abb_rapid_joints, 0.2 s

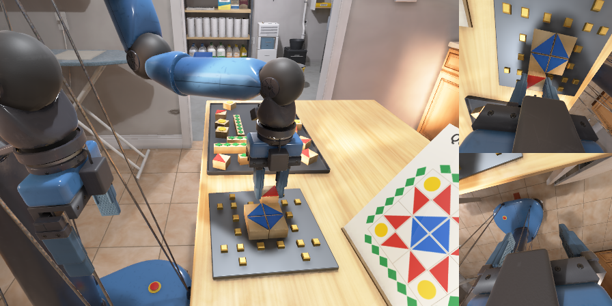R joints 10 -49 144 1 -89 -10, 171 -228 108, 10 0 -99, 0 -100 0, 94. L joints -37 16 82 0 -98 -48, 440 -58 48, 0 0 -100, -100 -8 0, 34. Torso joints 802. Base. Camera 348 -501 406, 2 85 -52, 100 -2 1
T_ROB_R: MoveAbsJ [10.3,-49.2,144.0,1.1,-89.1,-10.3], vmax, fine, tool0;
T_ROB_R: g_MoveTo 94.0;
T_ROB_L: MoveAbsJ [-37.3,15.5,82.0,0.0,-97.7,-48.3], vmax, fine, tool0;
T_ROB_L: g_MoveTo 33.8;
Set_torso [802.1];
Set_base [0.0,0.0,0.0];

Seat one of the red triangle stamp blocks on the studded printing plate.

T_ROB_L: MoveAbsJ [-37.4,15.7,80.6,0.0,-96.4,-48.2], vmax, fine, tool0;
T_ROB_L: g_MoveTo 21.8;
Set_base [-0.1,0.0,0.0];
